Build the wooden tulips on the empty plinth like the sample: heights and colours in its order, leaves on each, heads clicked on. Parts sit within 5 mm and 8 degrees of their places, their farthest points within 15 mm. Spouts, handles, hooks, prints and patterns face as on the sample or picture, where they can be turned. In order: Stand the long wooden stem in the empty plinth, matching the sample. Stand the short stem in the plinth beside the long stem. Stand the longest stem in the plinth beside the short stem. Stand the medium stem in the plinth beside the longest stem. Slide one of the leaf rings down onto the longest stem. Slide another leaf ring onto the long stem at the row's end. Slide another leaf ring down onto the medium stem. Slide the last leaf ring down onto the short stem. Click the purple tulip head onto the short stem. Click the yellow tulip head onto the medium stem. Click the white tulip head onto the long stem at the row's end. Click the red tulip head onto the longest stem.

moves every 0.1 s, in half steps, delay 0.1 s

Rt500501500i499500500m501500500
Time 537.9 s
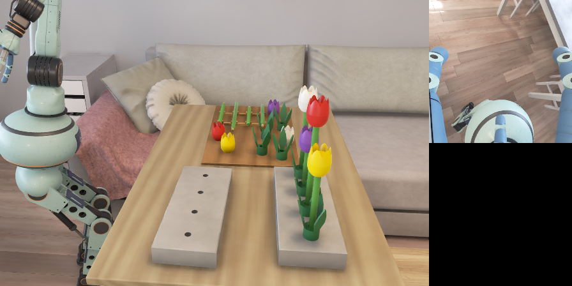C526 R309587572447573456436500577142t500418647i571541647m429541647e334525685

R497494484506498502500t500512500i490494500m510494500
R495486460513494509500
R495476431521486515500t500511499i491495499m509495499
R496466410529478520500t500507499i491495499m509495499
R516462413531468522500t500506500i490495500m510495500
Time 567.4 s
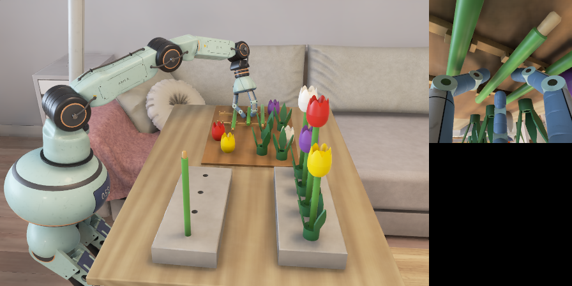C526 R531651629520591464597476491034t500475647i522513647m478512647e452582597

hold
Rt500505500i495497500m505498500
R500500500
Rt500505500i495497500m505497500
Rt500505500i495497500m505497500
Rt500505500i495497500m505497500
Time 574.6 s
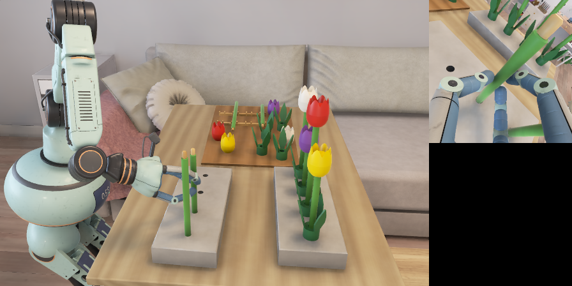C526 R482626457587539529531501405016t500482647i513508647m487508646e413537495

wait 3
Rt500510496i494493496m504495498
R500504500t500515493i487489492m510491494
R500510500t500518490i483487488m515488490
R502514500m513488491
R502522500i488487491m509488493
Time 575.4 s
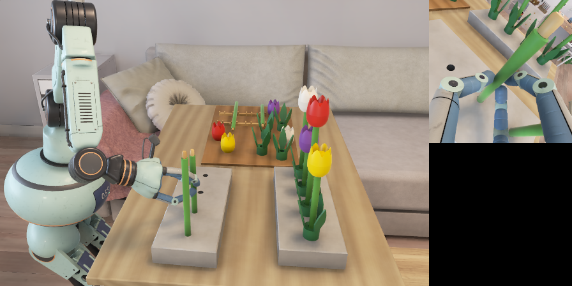C526 R482627457587539529531501405011t500483646i510507645m491507644e413537494

R500528500t500517491i491486492m507488494
R500532498m506488494
R502532498
R502526500
R500520500t500518491i492486492m505487494
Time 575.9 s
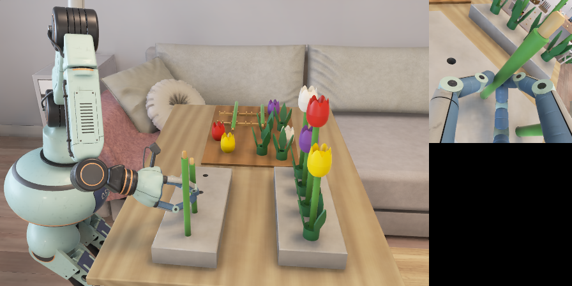C526 R482633457588539529531501405009t500482646i508507644m493506644e415541491

R500512500
Ri492486492m503487495
hold
Ri493486493m502487496
hold
R502504500
R502500500t500515493i493492495m503494497
Rt500505498i498496499m501497499
R500500500t500499500i501500500m499500500
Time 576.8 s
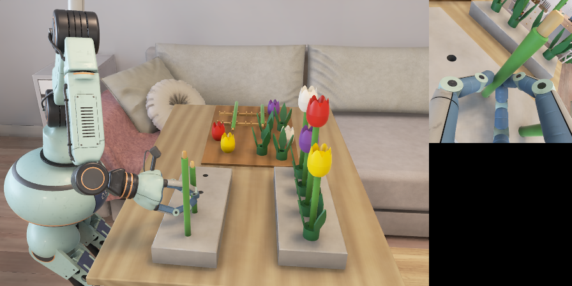C526 R482635457588539529531501405009t500482646i508507644m493506644e415541490

Rt500497500i503501500m498501500
Rt500495500i505502500m496502500
Rt500493500i511505501m488505502
Ri512505501m486506502
Rt500498500i508503501m490504502
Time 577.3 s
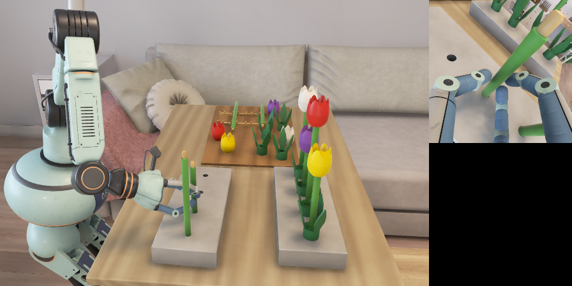C526 R482635457587539529531501405020t500476647i513509645m488509644e415541490

Rt500501500i504501501
hold
R498498500
R488494497
R478490495
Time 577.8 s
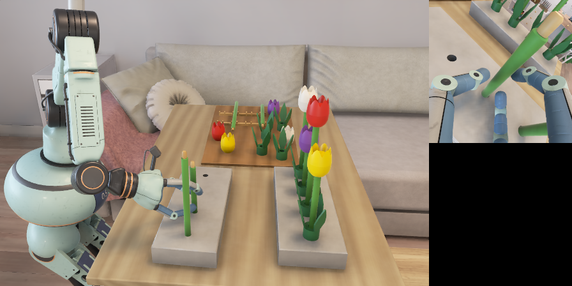C526 R481635457587539529531501405034t500475647i522513646m479513646e415541490

R466484496498498500500
R458478505496498500500
R465476542488494499500
R479474577480488499500
R497478598470482500500
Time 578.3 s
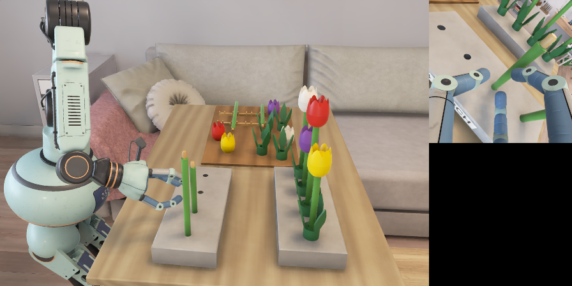C526 R473629462587541529534494406034t500475647i522513646m479513646e410536494

R509484603462476499500
R517488603456472499500
R521490604450466499500
R523492602450464499500
R525492602450462499500
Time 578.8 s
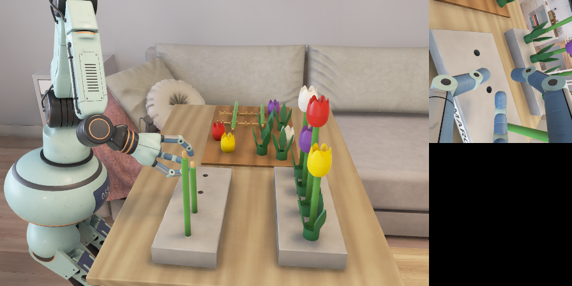C526 R476626490580551531555459427034t500475647i522513646m479513646e408525516

R527492602452460499500
R527494602452458499500
R529494600454458497500
R529494602454456497500
R529496598458456497500
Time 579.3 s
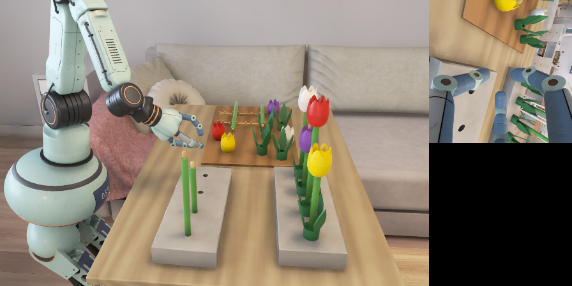C526 R483625518569564533572434476034t500475647i522513646m479513646e402519537

R531496600458454495500
R531496600460452495500
R531496600462452495500
R531498598464450496500
R533498601464448496500
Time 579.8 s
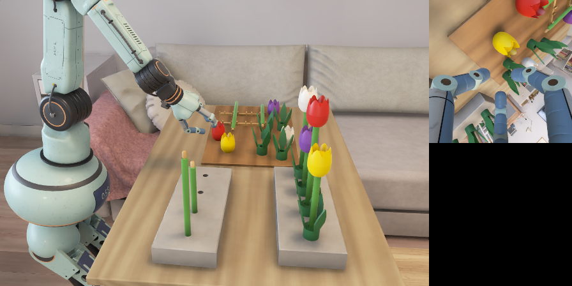C526 R491624545558574534566433534034t500475647i522513646m479513646e395517543

R533500602466448496500
R533500601468448496500
R533500601470446496500
R533502599472446496500
R533504601472444496500
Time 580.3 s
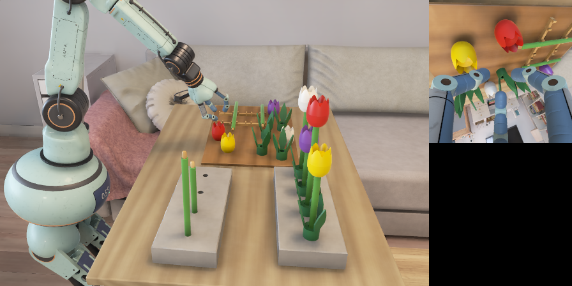C526 R499624573544583534535449579034t500475647i522513646m479513646e402519543

R531504600474442496500
R533506602476440496500
R533510601478442495500
R533514599480446495500
R533516599484448497500
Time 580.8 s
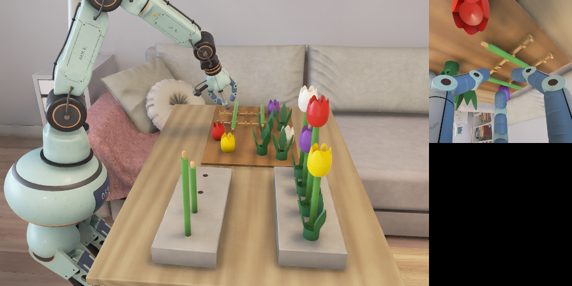C526 R508627600529590533485470594034t500475647i522513646m479513646e419524551

R531522596488456497500
R532530594492466497500
R527538580496478498500
R522546564498486498500
R513544539
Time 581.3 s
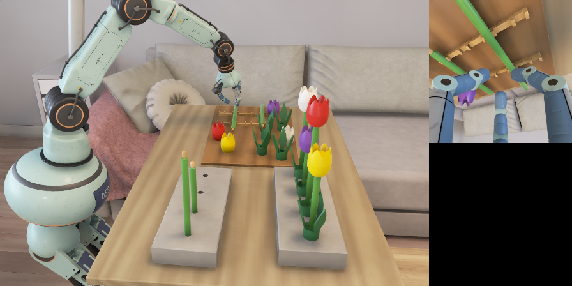C526 R515635624520593532455480587034t500475647i522513646m479513646e434536564

R507536519
R502520504
hold
hold
hold
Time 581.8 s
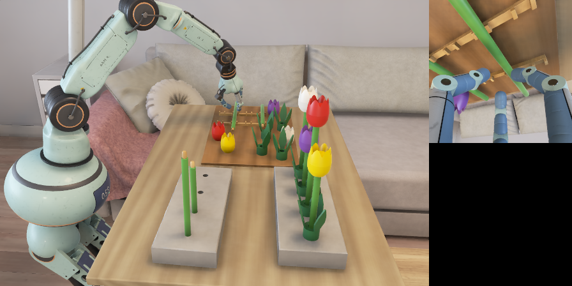C526 R516641628520592532454480586034t500475647i522513646m479513646e439541569

R502514502
R502530504
R502540504
R502540504
R502530502
R502522502
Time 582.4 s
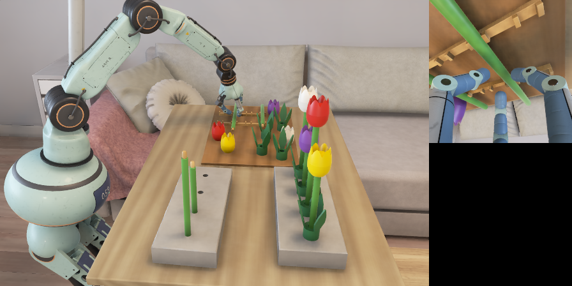C526 R517648629520592532454480586034t500475647i522513646m479513646e442544570

hold
hold
R500500500t500505500i496498500m504498500
hold
Rt500505500i496498500m504497500
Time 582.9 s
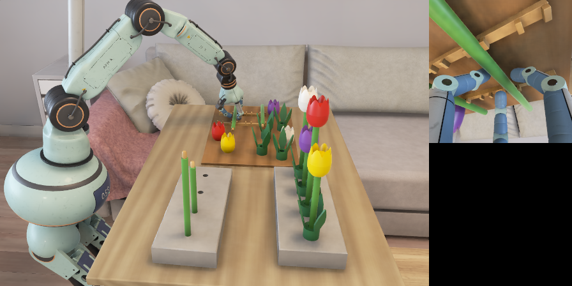C526 R517651629520592532454480586030t500477647i520512646m480512646e443545571

Rt500505500i496497500m504497500
Rt500505500i496497500m504497500
Rt500505500i496497500m504498500
Rt500500499i500500499m504498500
Rt500499499i500500499m504498500
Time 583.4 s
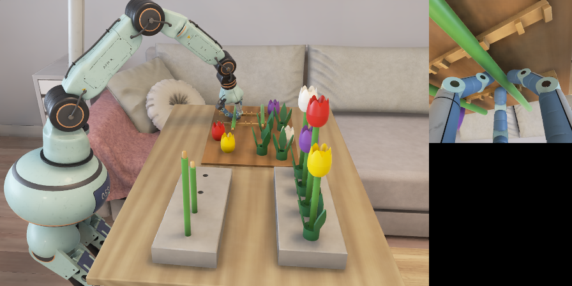C526 R517651629520592532454480586019t500484647i516510647m485508647e443545571

Rm504498500
Rt500503499i496498499m502499499
R500498500t500505499i494497498m503498498
R500490500
R500476500i495497498m503499498
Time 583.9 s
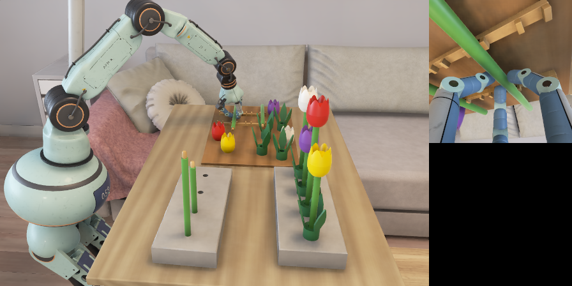C526 R517651629520592532454480586016t500484646i516510647m488506646e443545571

R498442498t500502499
R498412494m502501499
R497414490
R497432490
R500464494
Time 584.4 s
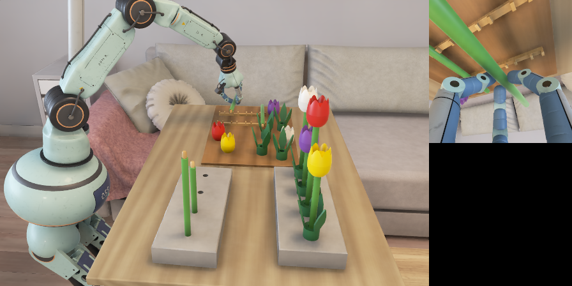C526 R517633628520592532454480586015t500485646i516510647m488506645e437539568

hold
hold
R500500500
R498496498
R497482490
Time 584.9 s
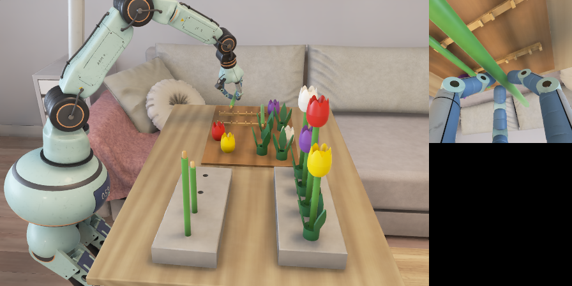C526 R517630627520592532454480586015t500485646i516510647m488506645e436538567

R496468476498500500500
R489458449492498497500
R483458425486496495500i495495498m502502500
R478460410480496493500
R478464404475494490500
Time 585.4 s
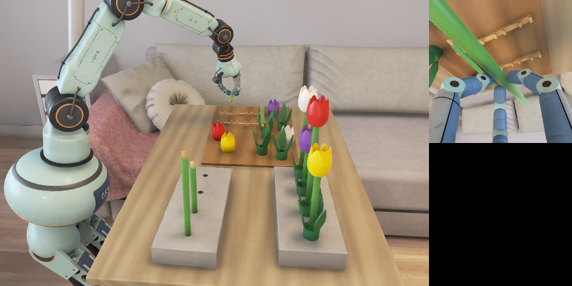C526 R514621614522594526452487587015t500485646i516510647m488506645e430532561

R478468404469494490500
R478472404465492490500
R479472400462492491500
R477474400462492491500
R477476402462492491500
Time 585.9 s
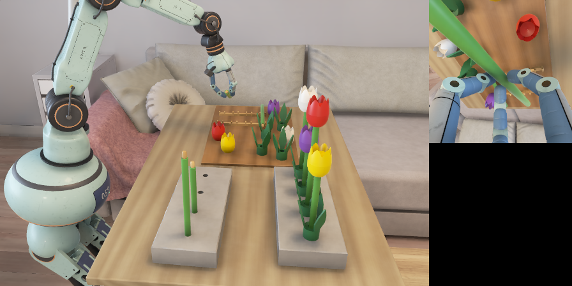C526 R508612584531595497445520581015t500485646i516509647m489506646e414523552

R479476400462494493500
R479478400462494495500
R479478398460494495500
R479478402462494495500t500502499i494497497
R477480400460494497500
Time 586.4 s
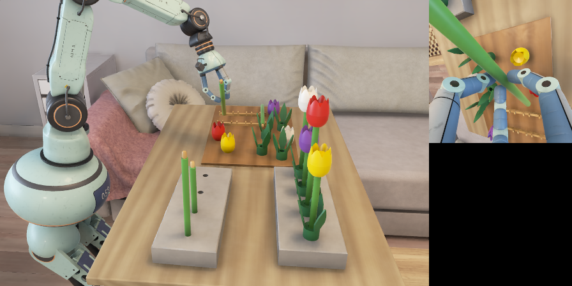C526 R502606557538587469443549566015t500485646i516510647m489506646e404519546

R477482398460494499500
R479482400462494499500
R479482400462496499500
R479482398460498501500
R479484400462498503500
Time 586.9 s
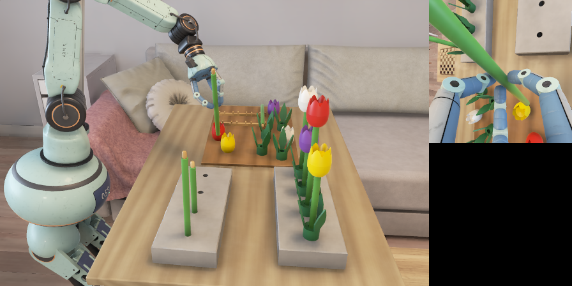C526 R497601531540573445441567545015t500485646i516510647m488506646e398517543

R479486398462498503500
R479486398462498503500
R477488396462500503500
R479492398468500504500
R479496398472500504500
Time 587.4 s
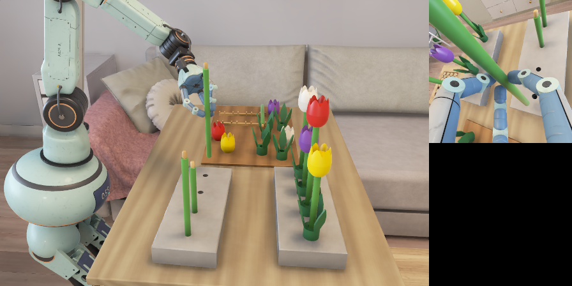C526 R491597503539552424438576520015t500485646i516510647m488506646e394517543

R480502408480500503500
R483510421488500501500
R488520447
R494526474
R499518492
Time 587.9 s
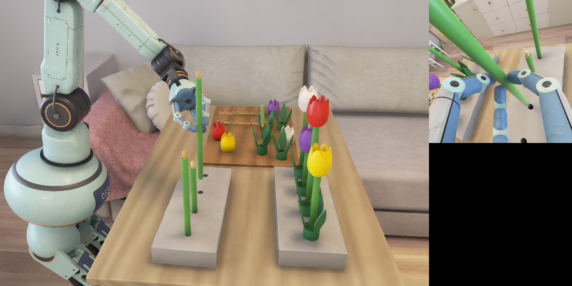C526 R487599483539543418437577510015t500485646i516510647m488506646e396517543

hold
hold
hold
R500510500
R500522502502502500500
R498528502
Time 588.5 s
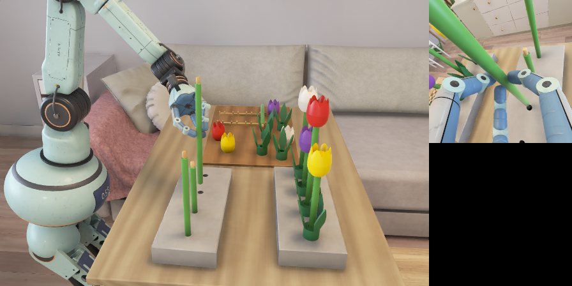C526 R487602482539543418437577510015t500485646i516510647m488506646e398518542

R498528502502500498500
R500526500
R500522500
R500516500
R500512500
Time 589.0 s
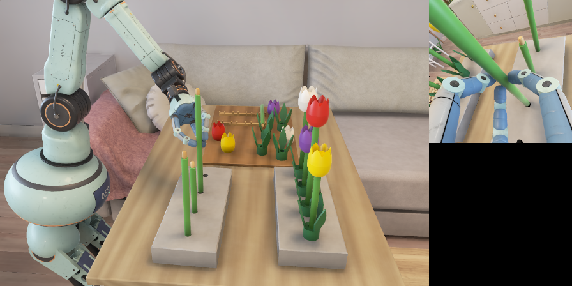C526 R487609483539543419437577511015t500485646i516510647m488506646e403519542

R500510500
R500508500
R500506500
hold
hold
